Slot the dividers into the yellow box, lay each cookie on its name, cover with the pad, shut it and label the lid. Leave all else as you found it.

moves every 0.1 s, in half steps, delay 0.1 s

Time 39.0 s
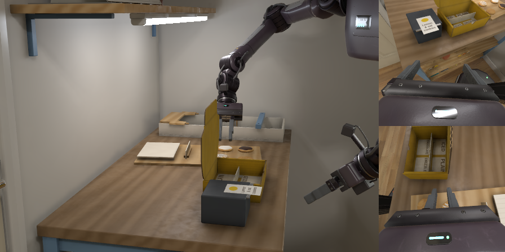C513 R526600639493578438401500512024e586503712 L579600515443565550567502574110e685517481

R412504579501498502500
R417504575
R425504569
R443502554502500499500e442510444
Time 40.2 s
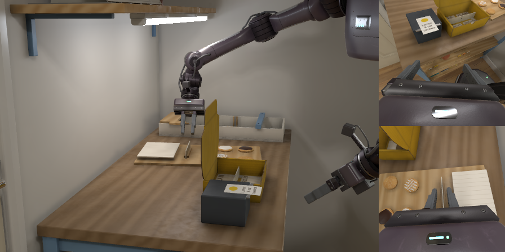C513 R500602663493579439401500510024e571509697 L579600515443565550567502574110e685517480

R505498496
hold
hold
hold
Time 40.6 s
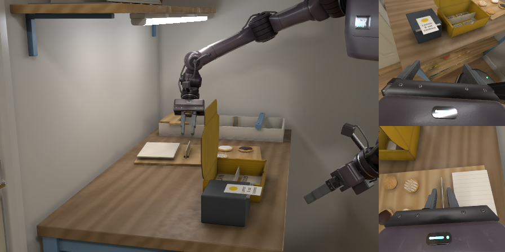C513 R500602662493579439401500510024e572509698 L579600515443565550567502574110e685517480

R504520492
R503540485499500498500e483518467
R503546482e482516465
R500542484e485516469
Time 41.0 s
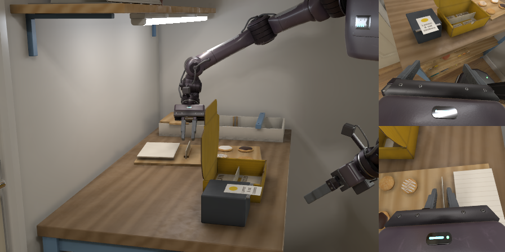C513 R500609660494579438401501510024e569511693 L579600515443565550567502574110e685517480

R501538486e486516470
R501528489
R501514494
R503504497
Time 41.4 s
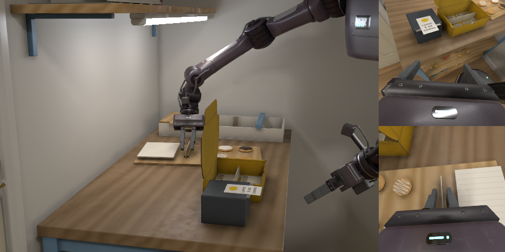C513 R500616657494579438401501510024e567514688 L579600515443565550567502574110e685517480

hold
R504498499500500500476
hold
hold
hold
